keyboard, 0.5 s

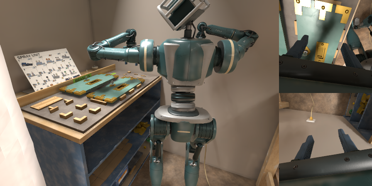R 429 233 1221, 0 100 0, -99 1 12, 60. L -64 274 1222, -2 100 -3, 87 0 -50, 80. Base. Camera 461, 0 39 92, 100 1 0

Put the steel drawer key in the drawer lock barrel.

L> d25 r11 s4 i1 e10 l1
